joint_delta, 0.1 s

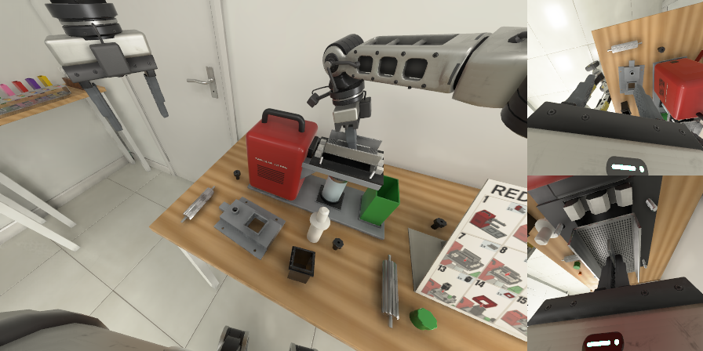R joints 104 8 -111 55 -80 103 -32, 542 -142 239, -9 -39 -92, 97 -26 1, 3. L joints 134 63 -110 106 -66 103 93, 381 301 357, 0 0 -100, 76 -65 0, 70. Torso joints 436. Base. Head 11 45. Camera 120 15 511, 69 13 -71, 19 -98 0

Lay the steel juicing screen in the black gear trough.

R499500500501500499501497 B500500500
